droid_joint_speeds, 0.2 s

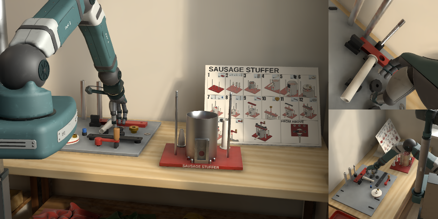R joints -77 56 87 -1 0, 195 644 899, 0 0 -100, 23 97 0, 47, tips 15 16 124, 21 78 125, 4 78 125. Torso joints 730. Base. Camera 411 -1046 1391, -2 97 -25, 100 3 1

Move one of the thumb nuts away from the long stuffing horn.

[0.00, 0.14, -0.05, -0.09, 0.00, 0.51, 0.000, 0.000, 0.000, 0.000, 0.000, 0.000, 0.000, 0.000, 0.000, 0.000, 0.000, 0.000, 0.00]
